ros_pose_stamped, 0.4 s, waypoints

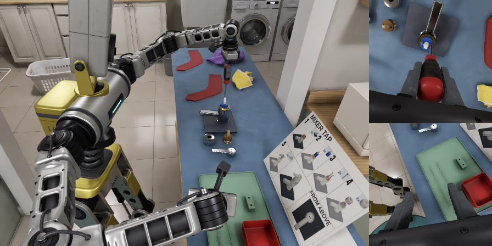R 448 -209 276, 0 71 -71, 100 0 1, 55. L 444 492 281, 0 0 -100, -30 95 0, 29. Base. Camera 456 -670 882, -14 77 -62, 98 18 0
right_pose: {position: {x: 0.4481, y: -0.2086, z: 0.2759}, orientation: {x: -0.652, y: -0.655, z: -0.272, w: 0.267}}
right_gripper: {position: 0.0552}
left_pose: {position: {x: 0.4443, y: 0.4919, z: 0.2813}, orientation: {x: -0.151, y: 0.989, z: 0.001, w: 0.002}}
left_gripper: {position: 0.0290}
base: {forward: 0.0000, left: 0.0000, turn_left: 0.000}

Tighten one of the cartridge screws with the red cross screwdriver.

right_pose: {position: {x: 0.4484, y: -0.2084, z: 0.2759}, orientation: {x: -0.652, y: -0.655, z: -0.273, w: 0.268}}
left_pose: {position: {x: 0.4449, y: 0.4912, z: 0.2833}, orientation: {x: -0.163, y: 0.987, z: -0.002, w: 0.000}}
left_gripper: {position: 0.0191}
